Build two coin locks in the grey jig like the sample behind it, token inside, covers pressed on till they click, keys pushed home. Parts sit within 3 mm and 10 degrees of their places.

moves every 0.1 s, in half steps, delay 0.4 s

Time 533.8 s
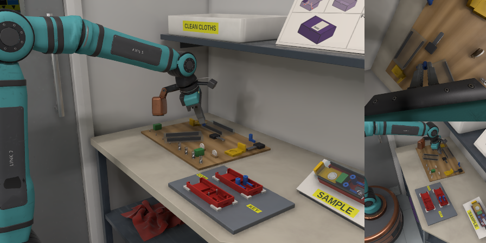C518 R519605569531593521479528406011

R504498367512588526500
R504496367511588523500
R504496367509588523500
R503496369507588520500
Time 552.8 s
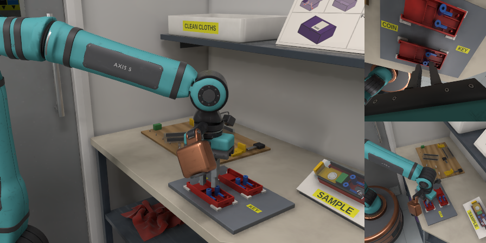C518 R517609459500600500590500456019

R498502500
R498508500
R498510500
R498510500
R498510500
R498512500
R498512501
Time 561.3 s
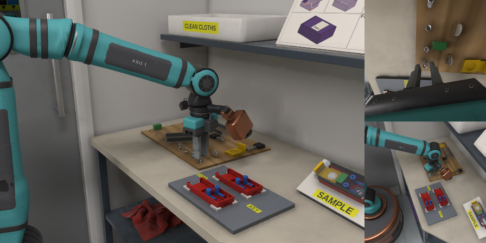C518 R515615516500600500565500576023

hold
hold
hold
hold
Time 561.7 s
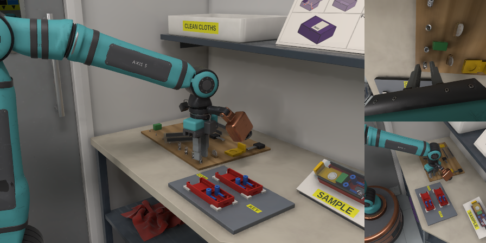C518 R515616516500600500565500576023

R498498500500498500497
hold
R498498500500500500500
hold
hold
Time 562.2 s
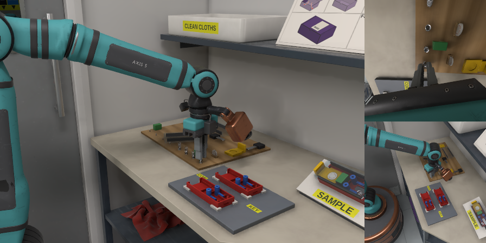C518 R515616516500600500566500575009

R498490500
R498480500
R498462500
R501450496500498500500
R510450484500494500500
R525462465500488500500
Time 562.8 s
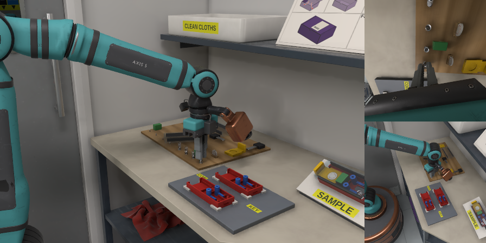C518 R515615516500600500566500575009

R547474433500480500500
R566482407500470500500
R580488386500464500500
R586492375500460500500
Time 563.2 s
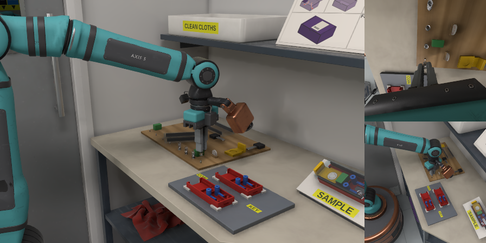C518 R516607514500600500564500577009

R589496372498460500500
R589500374499460498500
R579502388499464498500
R567504405499470498500
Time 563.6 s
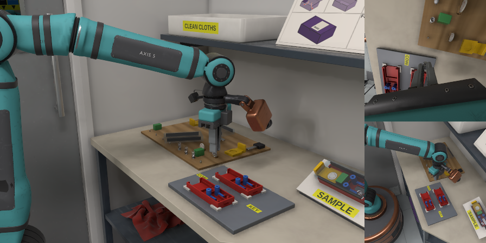C518 R528604497500600501548500587009

R544504437498480500500
R523504465498488500500
R508498485
hold
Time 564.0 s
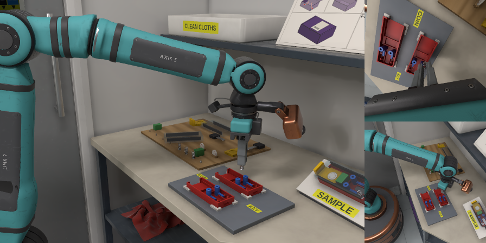C518 R544605475500600501526499597009

R498498500
hold
hold
hold
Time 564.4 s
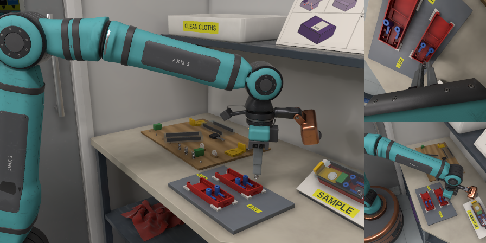C518 R548606469500600500519500598009

hold
R498496501
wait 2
R498498501
R498504501
R498508501
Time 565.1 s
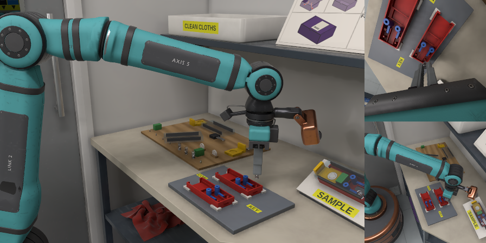C518 R548606469500600500519500598009

R498510501
R496510499
R496510499
R498510500
R498510501
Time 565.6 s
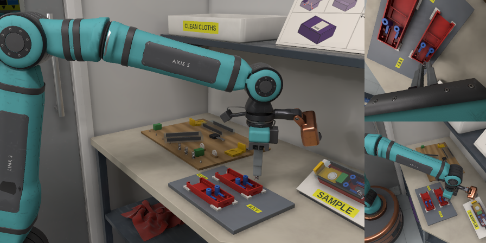C518 R548607469500600500519500598009

R498510501
R498508501
R498508500
R498510500
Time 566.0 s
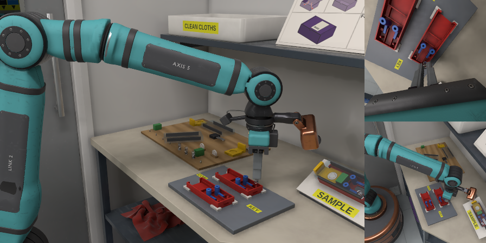C518 R548610469500600500519500598009

R498510500
R498510501
R498506501
hold
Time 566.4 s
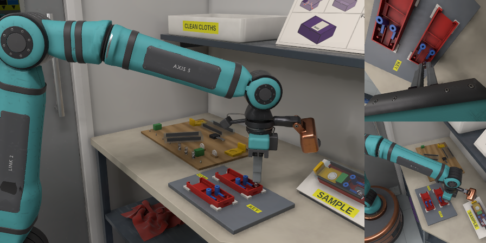C518 R548612469500600500519500598009

hold
hold
R496498501500500500506
hold
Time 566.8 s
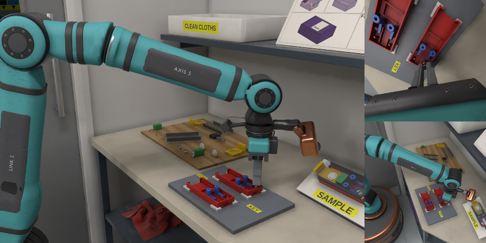C518 R548614469500600500519500598009

hold
R498496500
R498492500
R498486500
R498478501
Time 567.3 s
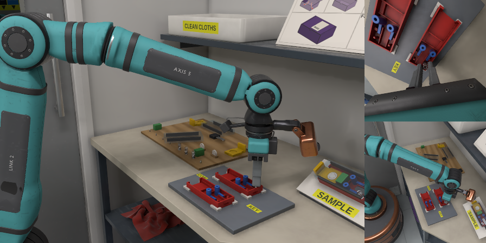C518 R548614469500600500519500598015

R495470505500498500500
R486472517500494500500
R473482535500486500500
R454492561500476500508
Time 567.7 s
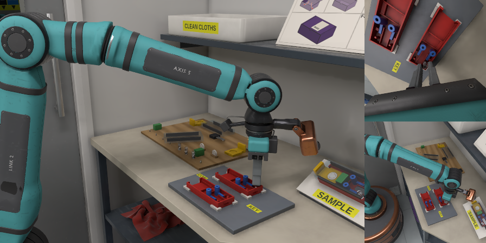C518 R548612469500600500519500598015

R438496586500466498500
R425496605500458498500
R419496612502454500500
R416498615502454500500
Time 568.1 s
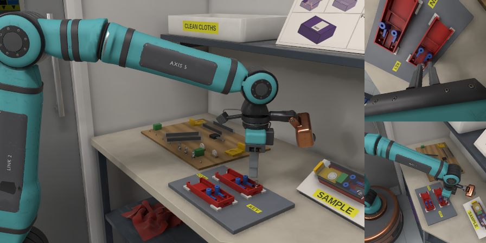C518 R544609474500600500511500599022

R416498615502454500500
R414500617500454500500
R416502615500454500500
R422506608502456500500
